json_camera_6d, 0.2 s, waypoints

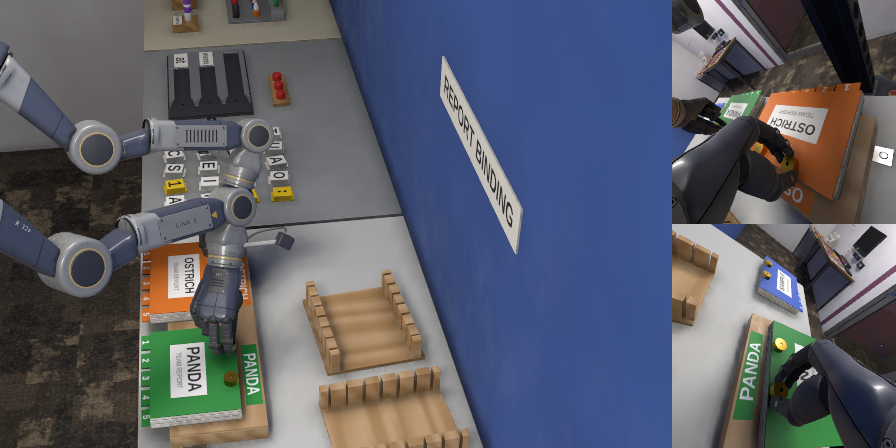R -187 205 1784, 1 82 57, -21 56 -80, 16, tips 14 30 124, 22 60 126, 5 60 125, -10 43 56, -22 42 51. L -223 55 1996, 3 84 54, 53 -47 71, 16, tips 16 -31 124, 24 -63 125, 7 -62 125, -10 -43 56, -22 -42 51. Base. Camera 2135, 0 -81 -58
{"right": {"position": [-0.187, 0.205, 1.784], "rotation": [0.978, 0.110, -0.175, -0.206, 0.557, -0.805], "gripper": 0.016, "thumb": [0.014, 0.030, 0.124], "index": [0.022, 0.060, 0.126], "middle": [0.005, 0.060, 0.125], "ring": [-0.010, 0.043, 0.056], "little": [-0.022, 0.042, 0.051]}, "left": {"position": [-0.223, 0.055, 1.996], "rotation": [-0.847, -0.261, 0.463, 0.530, -0.470, 0.706], "gripper": 0.016, "thumb": [0.016, -0.031, 0.124], "index": [0.024, -0.063, 0.125], "middle": [0.007, -0.062, 0.125], "ring": [-0.010, -0.043, 0.056], "little": [-0.022, -0.042, 0.051]}, "base": [0.000, 0.000, 0.000]}

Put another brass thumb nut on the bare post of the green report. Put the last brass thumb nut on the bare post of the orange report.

{"right": {"position": [-0.187, 0.205, 1.784], "rotation": [0.984, 0.093, -0.149, -0.176, 0.559, -0.810], "gripper": 0.013, "thumb": [0.014, 0.029, 0.124], "index": [0.022, 0.062, 0.126], "middle": [0.006, 0.061, 0.125], "ring": [-0.010, 0.043, 0.056], "little": [-0.021, 0.041, 0.051]}, "left": {"position": [-0.223, 0.056, 1.996], "rotation": [-0.863, -0.247, 0.441, 0.504, -0.486, 0.714], "gripper": 0.014, "thumb": [0.016, -0.030, 0.124], "index": [0.024, -0.064, 0.125], "middle": [0.009, -0.063, 0.125], "ring": [-0.010, -0.043, 0.056], "little": [-0.021, -0.041, 0.051]}, "base": [0.000, 0.000, 0.000]}
